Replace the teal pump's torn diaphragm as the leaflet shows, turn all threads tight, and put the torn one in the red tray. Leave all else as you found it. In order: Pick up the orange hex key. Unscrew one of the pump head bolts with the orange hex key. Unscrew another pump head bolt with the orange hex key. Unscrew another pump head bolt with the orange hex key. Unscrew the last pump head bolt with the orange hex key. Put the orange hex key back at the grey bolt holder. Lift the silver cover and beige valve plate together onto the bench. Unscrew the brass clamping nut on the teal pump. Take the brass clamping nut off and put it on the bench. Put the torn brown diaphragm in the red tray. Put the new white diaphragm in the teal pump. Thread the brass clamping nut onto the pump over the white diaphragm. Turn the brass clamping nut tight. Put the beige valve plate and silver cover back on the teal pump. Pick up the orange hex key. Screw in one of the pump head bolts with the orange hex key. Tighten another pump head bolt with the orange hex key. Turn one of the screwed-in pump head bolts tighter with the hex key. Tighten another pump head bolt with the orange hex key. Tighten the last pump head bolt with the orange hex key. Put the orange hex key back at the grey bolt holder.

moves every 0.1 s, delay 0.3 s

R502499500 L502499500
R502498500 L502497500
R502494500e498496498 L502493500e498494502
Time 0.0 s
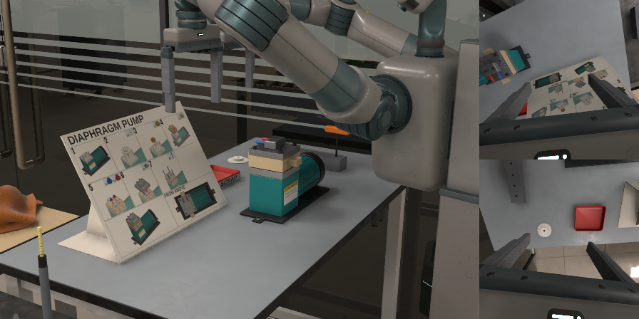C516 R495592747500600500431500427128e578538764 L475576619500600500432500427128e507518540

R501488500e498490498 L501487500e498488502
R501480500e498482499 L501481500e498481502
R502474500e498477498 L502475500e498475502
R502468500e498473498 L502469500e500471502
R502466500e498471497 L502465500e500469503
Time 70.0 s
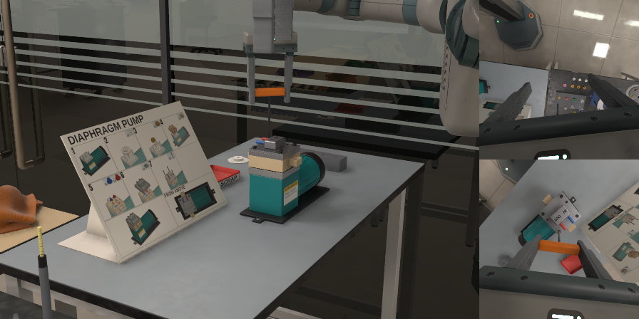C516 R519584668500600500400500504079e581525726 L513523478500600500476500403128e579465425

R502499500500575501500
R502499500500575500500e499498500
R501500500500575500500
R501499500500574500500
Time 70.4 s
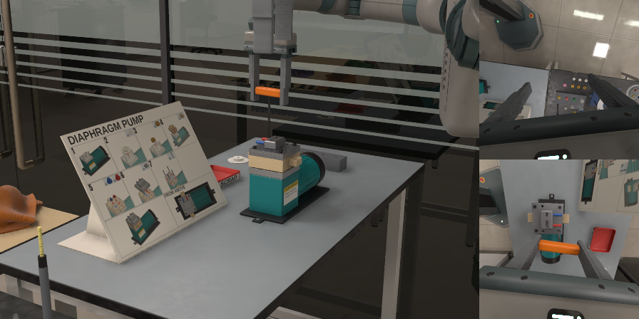C516 R519584668500600500435500576079e581524726 L513523477500600500476500403128e579466425

R501499500500574500500
R501499500500574500500
R502499500500575500500e499498500
R502499501500575500500
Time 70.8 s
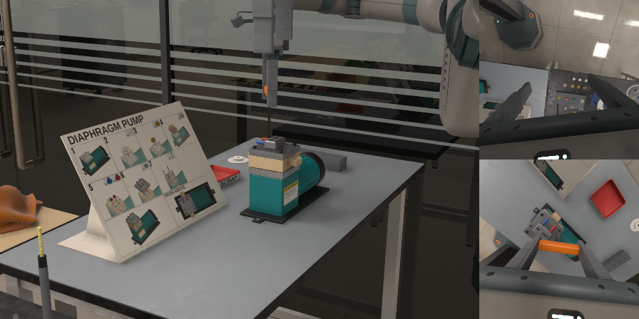C516 R519584668500600500511500599079e581524726 L513523478500600500476500403128e579465425

R502499501500575500500
R501499500500575500500
R501499500500571500500
R501501500500552500500
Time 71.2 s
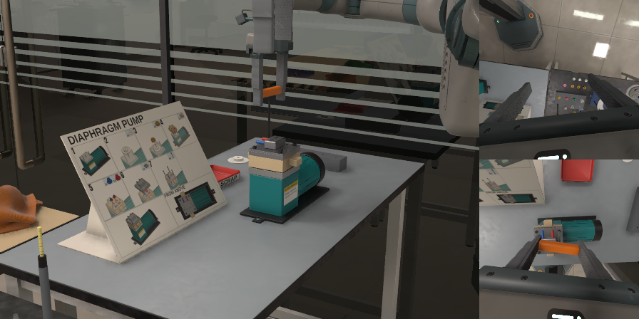C516 R519584668500600500581500559079e582523726 L513523478500600500476500403128e579465425

R501503500
R502504500e499498500
R502504500e499498499
R502503500500501500500
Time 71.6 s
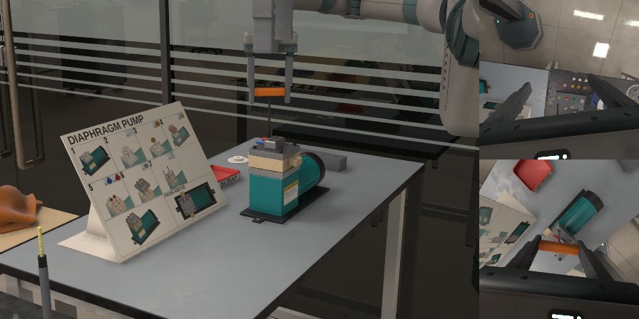C516 R519584668500600500600500500079e581524726 L513523478500600500476500403128e579465425

hold
hold
hold
R501500500500477500500
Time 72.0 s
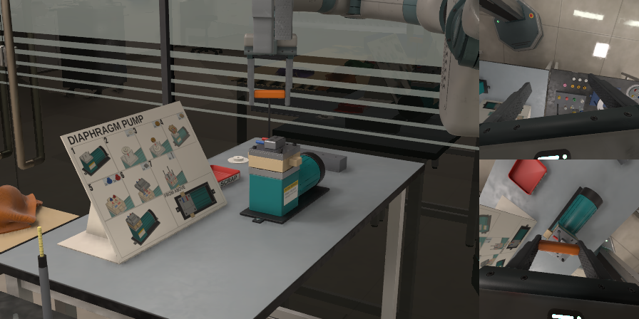C516 R519585668500600500600500497079e582523726 L513523477500600500476500403128e579465425

R501500500500454500500
R501500500500435500500
R501500500500428500500
R501500500500427500500e498501499
R501500500500426500500
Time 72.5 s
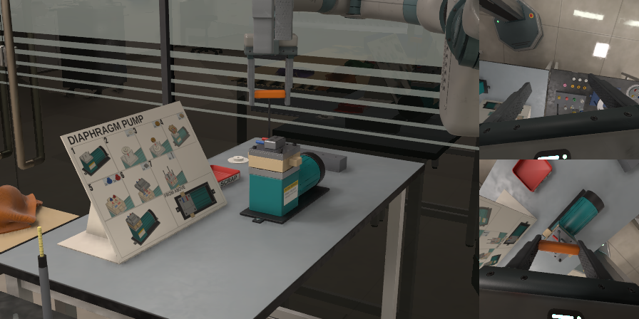C516 R519585668500600501597500524079e582524726 L513523478500600500476500403128e579465425

R501500500500426500500
R501500500499425500500e500500500
R501500500499425500500
R501500500500425500500
